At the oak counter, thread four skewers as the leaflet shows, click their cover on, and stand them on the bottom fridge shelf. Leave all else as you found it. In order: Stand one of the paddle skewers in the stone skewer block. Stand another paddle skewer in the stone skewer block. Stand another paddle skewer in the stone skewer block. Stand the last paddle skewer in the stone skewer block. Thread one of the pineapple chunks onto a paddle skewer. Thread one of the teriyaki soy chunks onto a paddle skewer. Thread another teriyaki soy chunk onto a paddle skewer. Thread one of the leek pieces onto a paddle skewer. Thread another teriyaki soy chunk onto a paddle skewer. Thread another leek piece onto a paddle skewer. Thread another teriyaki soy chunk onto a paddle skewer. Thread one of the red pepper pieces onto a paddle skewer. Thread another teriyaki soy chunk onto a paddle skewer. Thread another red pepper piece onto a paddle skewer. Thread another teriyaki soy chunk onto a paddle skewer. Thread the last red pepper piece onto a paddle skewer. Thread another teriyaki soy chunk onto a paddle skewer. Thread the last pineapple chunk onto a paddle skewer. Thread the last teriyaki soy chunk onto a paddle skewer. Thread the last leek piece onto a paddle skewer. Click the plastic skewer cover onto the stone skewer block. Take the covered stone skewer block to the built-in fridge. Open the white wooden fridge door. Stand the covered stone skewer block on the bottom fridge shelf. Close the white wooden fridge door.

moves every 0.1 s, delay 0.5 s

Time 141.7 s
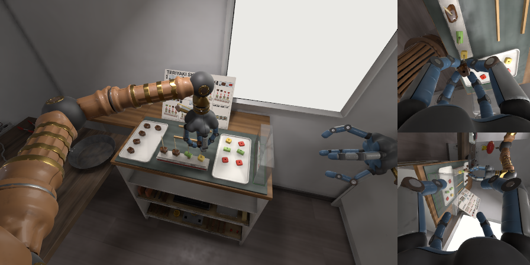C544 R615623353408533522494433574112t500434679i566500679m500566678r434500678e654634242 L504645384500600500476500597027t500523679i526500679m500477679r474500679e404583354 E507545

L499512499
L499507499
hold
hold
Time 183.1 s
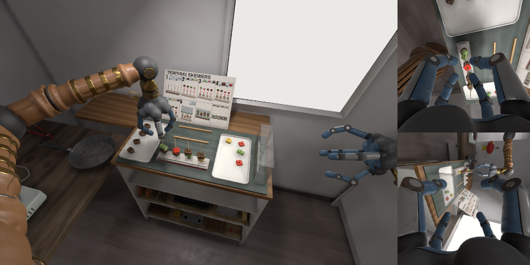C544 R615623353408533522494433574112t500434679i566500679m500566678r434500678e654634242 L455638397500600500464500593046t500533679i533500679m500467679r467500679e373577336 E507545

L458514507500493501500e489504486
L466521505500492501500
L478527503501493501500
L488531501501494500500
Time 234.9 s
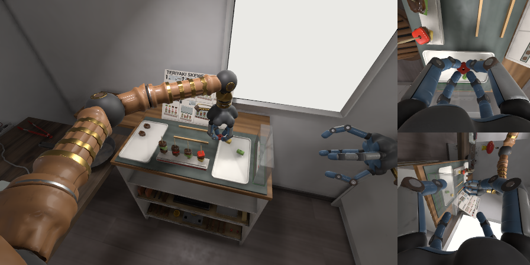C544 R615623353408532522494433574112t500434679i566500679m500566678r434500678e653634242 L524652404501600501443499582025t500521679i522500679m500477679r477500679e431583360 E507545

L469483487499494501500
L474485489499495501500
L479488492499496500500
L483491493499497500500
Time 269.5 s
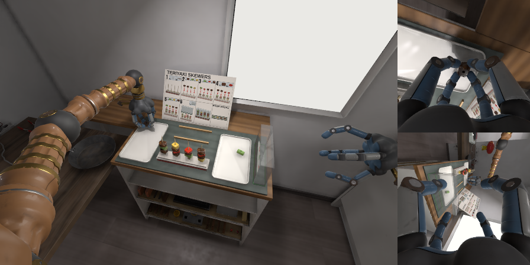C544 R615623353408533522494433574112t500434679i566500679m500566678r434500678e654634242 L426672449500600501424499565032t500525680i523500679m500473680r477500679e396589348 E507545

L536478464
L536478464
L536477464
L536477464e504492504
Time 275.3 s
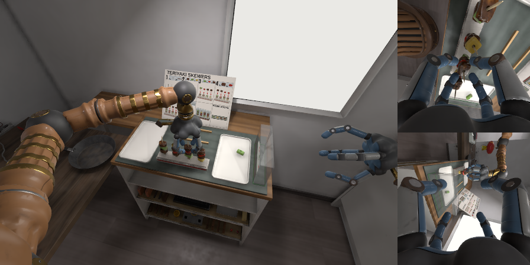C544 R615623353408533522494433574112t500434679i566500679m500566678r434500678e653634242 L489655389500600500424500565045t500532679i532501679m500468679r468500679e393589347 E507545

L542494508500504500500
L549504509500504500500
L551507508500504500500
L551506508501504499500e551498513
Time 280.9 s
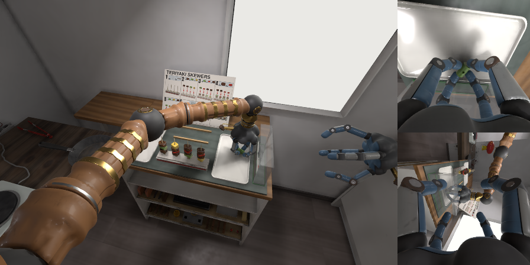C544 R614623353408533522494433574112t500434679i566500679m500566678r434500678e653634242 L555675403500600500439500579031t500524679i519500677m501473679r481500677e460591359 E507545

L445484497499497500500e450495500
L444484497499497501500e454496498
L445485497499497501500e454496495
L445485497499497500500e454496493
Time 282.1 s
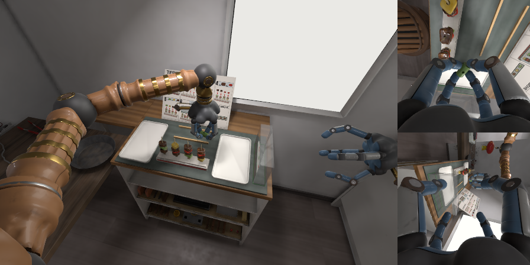C544 R615623353408533522494433574112t500434679i566500679m500566678r434500678e653634242 L501643400500600501429499570032t500524679i519499678m500473680r481500677e404580354 E507545

L464490498499498500500
L469491498e482496488
L475494498499499501500e488494492
L481495499500499501500
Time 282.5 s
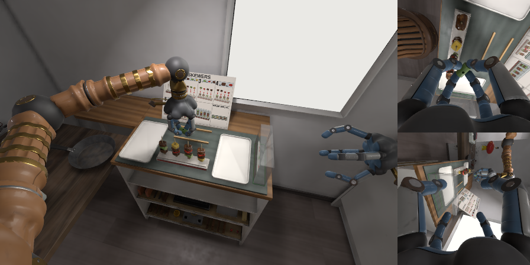C544 R615623353408533522494433574112t500434679i566500679m500566678r434500678e654634242 L481638399501600501427500568031t500523679i518499677m499473680r481500677e389578347 E507545

L487497499
L492497499i496500498m500517492r504500498
hold
hold
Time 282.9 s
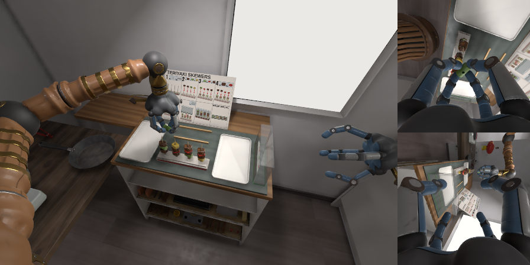C544 R615623353408533522494433574112t500434679i566500679m500566678r434500678e654634242 L464633398500600500425500566031t500523679i519500677m500473679r481500677e377576339 E507545

hold
L499499499500499500500
hold
hold
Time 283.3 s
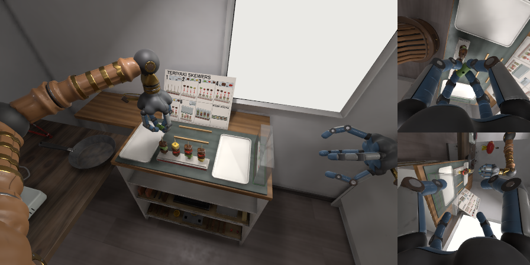C544 R615623353408533522494433574112t500434679i566500679m500566678r434500678e654634242 L459632397500600500424500565031t500524679i519500677m500473679r481500677e375576338 E507545

L499506499
L499512499
L498515499
L498514499t499488494m499517491
L499511498
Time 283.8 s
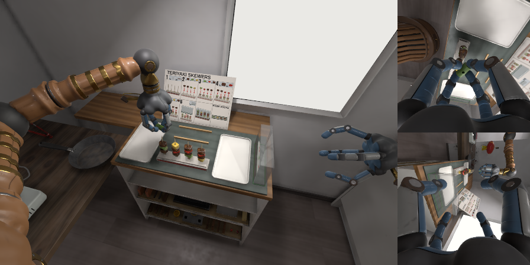C544 R615623353408533522494433574112t500434679i566500679m500566678r434500678e654634242 L459632397500600500424500565031t500524679i519500677m500473679r481500677e375576338 E507545

L499509499
L499508499
L499508499e500502500
L499509499
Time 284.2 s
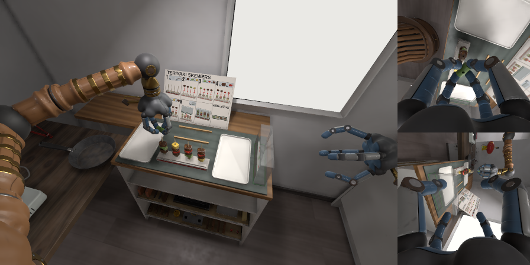C544 R615623353408533522494433574112t500434679i566500679m500566678r434500678e654634242 L459636398500600500424500565031t500524679i519500677m500473679r481500677e375579337 E507545

L499509499
L499512498
L499516498
L499517498
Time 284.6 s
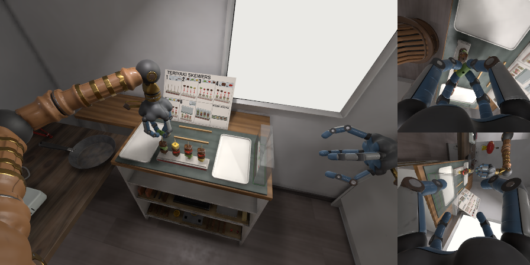C544 R615623353408533522494433574112t500434679i566500679m500566678r434500678e654634242 L459641397500600500424500565031t500523679i519500677m500473679r481500677e374581337 E507545

L499515498
L499510498
L499506498
hold
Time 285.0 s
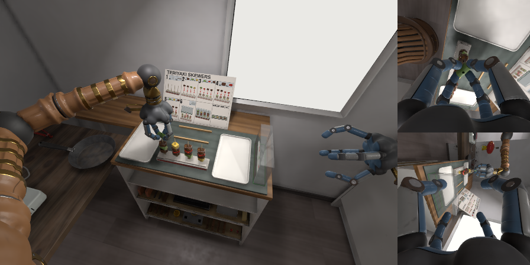C544 R615623353408533522494433574112t500434679i566500679m500566678r434500678e654634242 L459645397500600500424500565031t500523679i519500677m500473679r481500677e374583336 E507545

L498500499
hold
hold
Lt500491496i497499499m500513494r503501499
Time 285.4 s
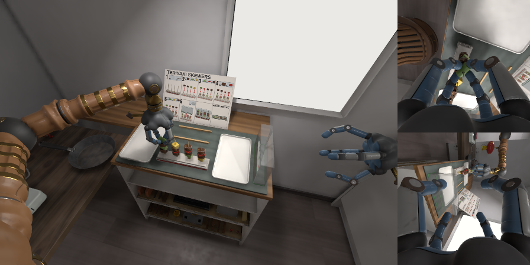C544 R615623353408533522494433574112t500434679i566500679m500566678r434500678e654634242 L459652397500600500424500565031t500523679i519500677m500473679r481500677e374587335 E507545

L500497499t500497498i499500499m500505498r501500499
L500492499t500501500i501500500m500499500r499500500
L499485499t500501500i501500500m500499500r499500500e501490503
L499475499t500502500i502500500m500498500r498500500e501485504
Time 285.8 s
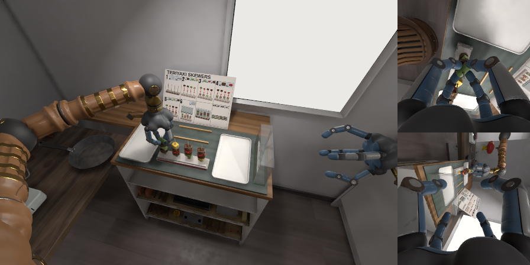C544 R615623353408533522494433574112t500434679i566500679m500566678r434500678e654634243 L459653397500600500424500565031t500523679i519500677m500473679r481500677e374588335 E507545

L501467499500501500500t500502500i503500500m500498500r497500500e502483505
L512467498500502500500t500506499i507500500m500495499r493500500e510483511
L526473497500503500500t500510499i513500501m500490499r487500501e519484517
L540485496500504500500t500514499i518500501m500486499r482500501
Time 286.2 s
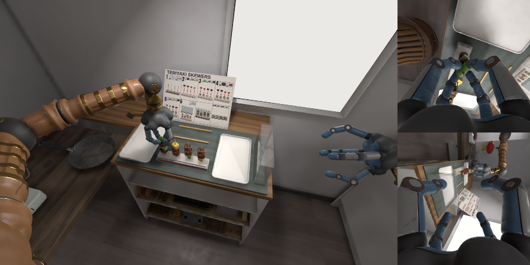C544 R615623353408533522494433574112t500434679i566500679m500566678r434500678e654634242 L459651397500600500424500565034t500525680i520500677m500472680r480500677e374587335 E507545

L550497495499504500500t500516500i520500501m500483500r480500501
L554502495499504500500t500517500i521500501m500482500r479500501
L554502495500504500500t500517500i520500500m500481500r480500500e542498523
L553502494501504499500t500518500i520500500m500481500r480500500e541498520
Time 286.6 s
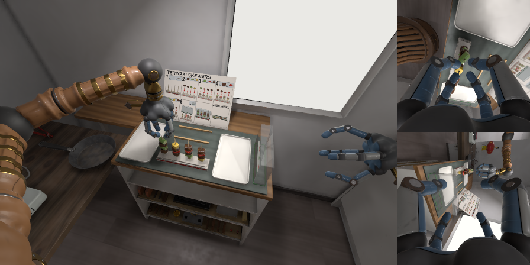C544 R615623353408533522494433574112t500434679i566500679m500566678r434500678e654634243 L463638397500600501425499566041t500529679i524500677m500469679r476500677e376580338 E507545

L552502494501504499500t500512500m500488500e543502518
L553502495500504499500m500495500e547503517
L553502495500504499500e547500515
L553503495501504499500e548498513
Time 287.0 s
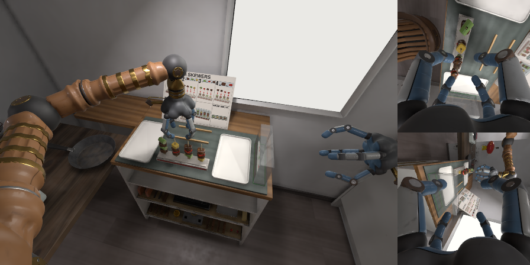C544 R615623353408533522494433574112t500434679i566500679m500566678r434500678e654634242 L484636395499600499429500571080t500549679i547500679m500450679r453500679e390578348 E507545

L553502495501504499500
L552501495501504499500
L550502495501504499500
L547502495501504499500e546499503
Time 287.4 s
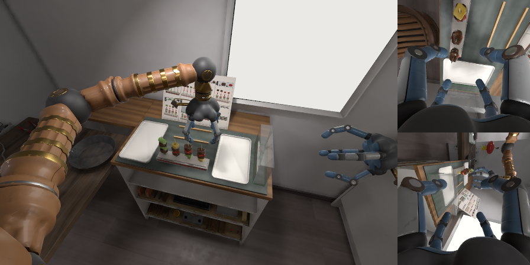C544 R615623353408533522494433574112t500434679i566500679m500566678r434500678e654634242 L508637394499600499434500575108t500563679i563500678m500436679r437500678e409577356 E507545

L545502495501503499500e545497501
L541501496501503499500e544497500
L538501496501503500500e540499497
L534500497501503499500e539499497
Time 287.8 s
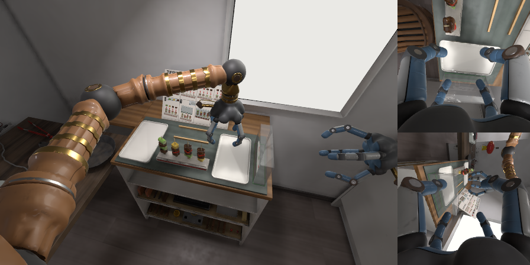C544 R615623353408533522494433574112t500434679i566500679m500566678r434500678e653634242 L532639392499600500438500579108t500564679i564500678m500436679r436500678e430577361 E507545

L532501496501502499500e533500495
L528502496501502499500e531500495
L525500497500502499500
L521500497500502499500
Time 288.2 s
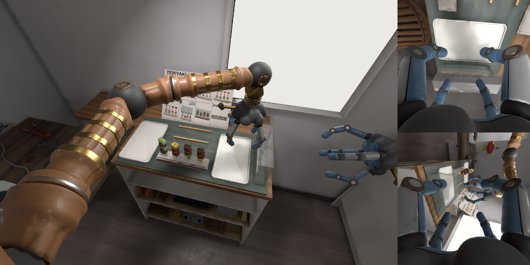C544 R614623353408533522494433574112t500434679i566500679m500566678r434500678e653634242 L551640391499600500442500582108t500564679i564500678m500436679r436500678e449575362 E507545

L519500497
L515500498501501500500
L512500498
L509499498501501499500
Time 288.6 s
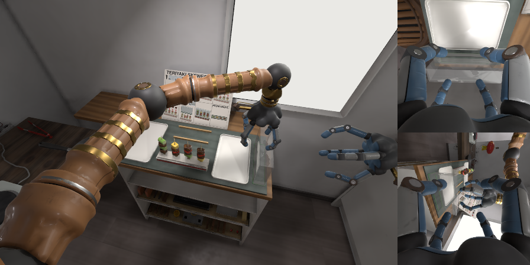C544 R614623353408533522494433574112t500434679i566500679m500566678r434500678e653634242 L566641390499600500446500584108t500564679i564500678m500436679r436500678e464575361 E507545

L506499498
L503499499
hold
L499499499
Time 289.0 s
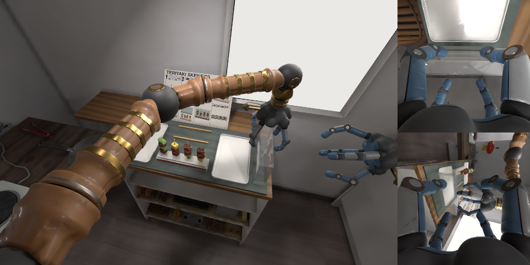C544 R614623353408533522494433574112t500434679i566500679m500566678r434500678e653634242 L574641390499600500447500585108t500564679i564500678m500436679r436500678e473575359 E507545

hold
hold
L499507499
L499515500
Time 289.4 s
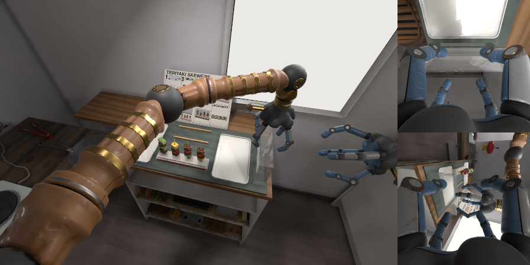C544 R614623353408533522494433574112t500434679i566500679m500566678r434500678e653634242 L577641390500600500448500585108t500564679i564500678m500436679r436500678e476575358 E507545

L499519500e506507498
L499519500
L499516499
L498513498
L498509499
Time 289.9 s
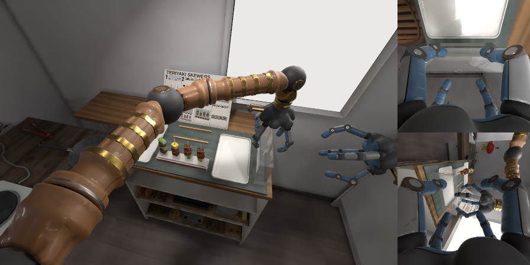C544 R614623353408533522494433574112t500434679i566500679m500566678r434500678e653634242 L577643390500600500448500585108t500564679i564500678m500436679r436500678e477576358 E507545

L499506499
L499502499
hold
hold
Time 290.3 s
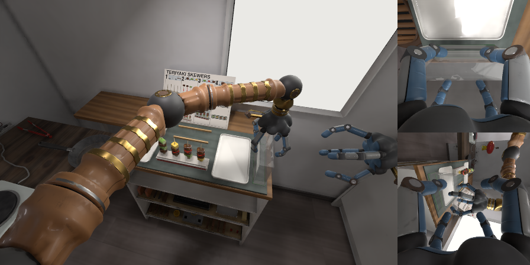C544 R614623353408533522494433574112t500434679i566500679m500566678r434500678e653634242 L577651390500600500448500585108t500564679i564500678m500436679r436500678e477579357 E507545

hold
hold
hold
hold
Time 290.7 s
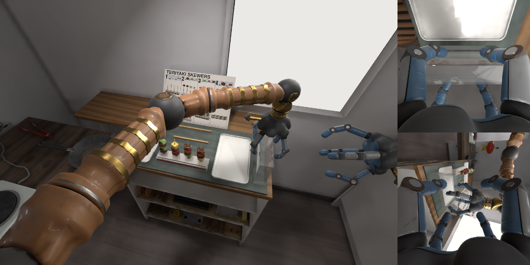C544 R614623353408533522494433574112t500434679i566500679m500566678r434500678e653634242 L577654390500600500448500585108t500564679i564500678m500436679r436500678e477581357 E507545

L498498499t500495500i495500500m500505500r505500500
Lt500489500i489500500m500511500r511500500
Lt500488500i488500500m500512500r512500500
Lt500488500i488500500m500512500r512500500
Lt500488500i489500500m500512500r512500500
Lt500499500i489500500m500503500r503500500
Lt500491497i488500496m500513496r512500496
Lt500482493i475500490m500527490r526501490
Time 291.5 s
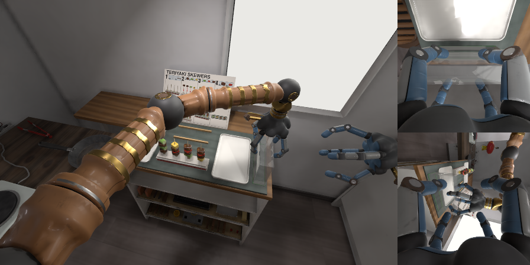C544 R614623353408533522494433574112t500434679i566500679m500566678r434500678e653634242 L577653390500600500448500585095t500556679i557500679m500442679r442500679e477581357 E507545

Lt500473489i465499484m501537484r537501484
L499499499t500475490i467499485
Lm503533486r535503485
Li468497486
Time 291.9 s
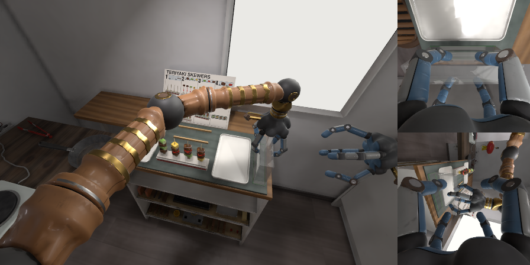C544 R614623353408533522494433574112t500434679i566500679m500566678r434500678e653634242 L577653390500600500448500585083t500550680i550500680m500448680r448499680e477580357 E507545

L499494499
L499486499r534505485
L498475499
L497465499
L495457498500498500500e502477502
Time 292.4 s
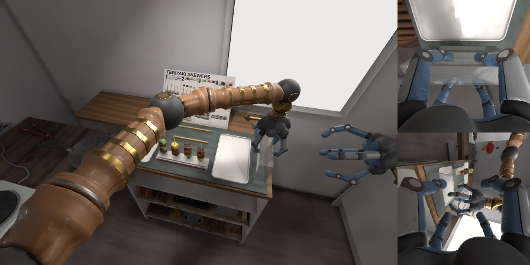C544 R614623353408533522494433574112t500434679i566500679m500566678r434500678e653634242 L577654390500600500448500585075t500547678i547502678m498452678r451498678e477581357 E507545

L492452499500493500500i468495486m504533486r534506485e498475502
L488451499499488500500e495477502
L485452499499484500500e494478503
L481457499500481501500e490480502
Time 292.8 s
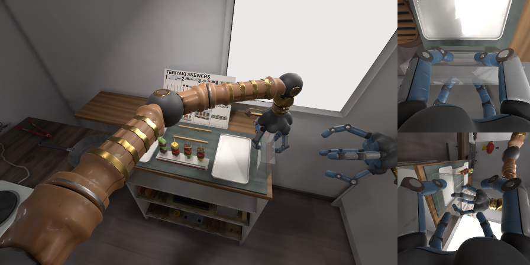C544 R614623353408533522494433574112t500434679i566500679m500566678r434500678e653634242 L576646390500600500448500585076t500547678i547501678m498452678r451498678e476578357 E507545

L477462499500481501500i468495486m505533486r534507485e487482503
L471469500499481500500e479488504
L466476500499481500500e475493505
L460487500499481500500e467499505
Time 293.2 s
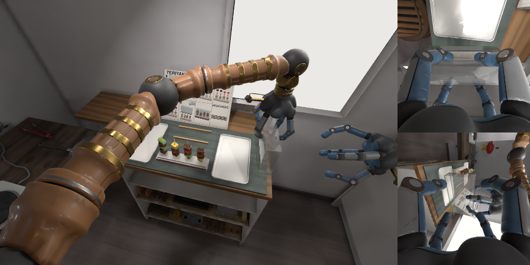C544 R614623353408533522494433574112t500434679i566500679m500566678r434500678e653634242 L573627390500600500437500578076t500547678i547501678m498452678r451498678e473569359 E507545

L456492500499481500500i468494486r534508485e460489504
L451499500499481501500e456487502
L451498500499482501500e458493501
L451500500499482500500e459503500
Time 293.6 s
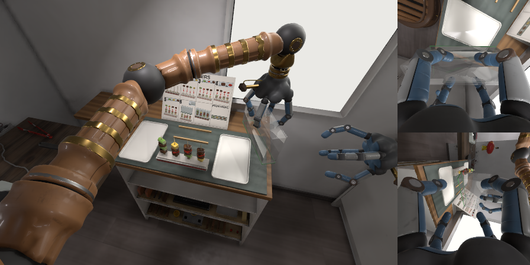C544 R614623353408533522494433574112t500434679i566500679m500566678r434500678e653633242 L562611390500600501417500556076t500547678i547501678m498452678r451498678e464560361 E507545

L451500501499481500500i468493486m506533486r534509485e458503498
L450502501499481500500e459504496
L451501500499482501500e460504494
L454500500499483501500e464503493
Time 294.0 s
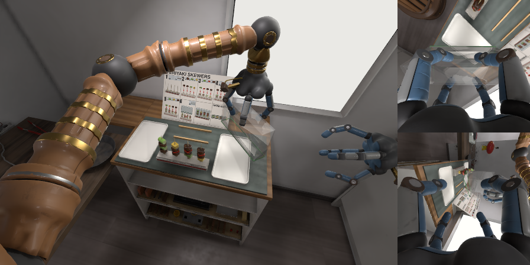C544 R614623353408533522494433574112t500434679i566500679m500566678r434500678e653634242 L543609390500600501405500530076t500547678i547501678m498452678r451498678e446556362 E507545

L457499500500484500500e466501492
L460500500500484500500i468492486m507533486r534510485e467503491
L463500500499485501500e471503491
L466500500499487501500e477501492
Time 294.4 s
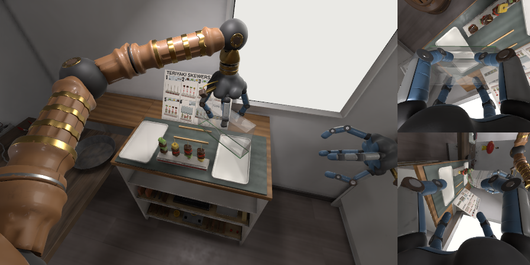C544 R615623353408533522494433574112t500434679i566500679m500566678r434500678e653634242 L523610390500600501400500502076t500547678i547501678m498452678r451498678e426557361 E507545

L469499500499489500500e475495490
L472499500500490500500m508533486r534511485e477485489
L474499499500491501500e481484490
L477499499500492500500e483492491
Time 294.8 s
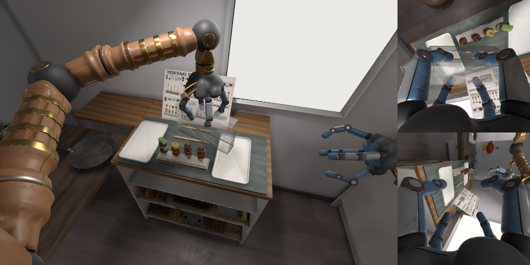C544 R615623353408533522494433574112t500434679i566500679m500566678r434500678e653634242 L505610390500600501403500477076t500547678i547501678m498452678r451499678e409558357 E507545

L480499500500492500500
L483500499499494500500i468491486m509533486r534512485
L486499499499495500500
L489499499500496500500
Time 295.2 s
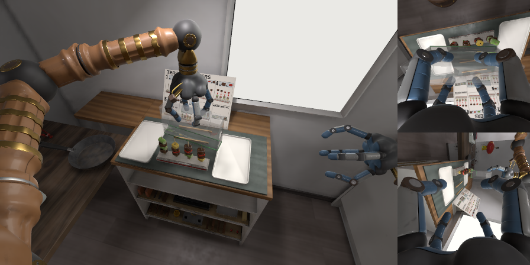C544 R615623353408533522494433574112t500434679i566500679m500566678r434500678e654634242 L492611390500600500408500461076t500547678i547501678m498452678r451499678e397555352 E507545

L492499499500497500500
L495499499
L497499499
Li468490486m510533486r534513485
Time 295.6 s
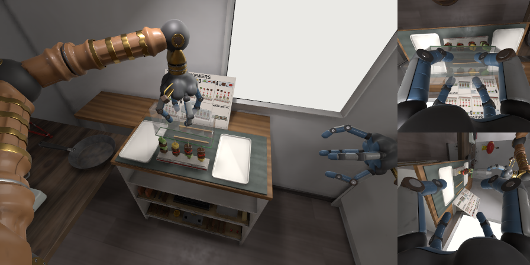C544 R615623353408533522494433574112t500434679i566500679m500566678r434500678e654634242 L484611390500600500413500451076t500547678i547501678m498452678r451499678e390553348 E507545

hold
hold
hold
L497504499500499500500
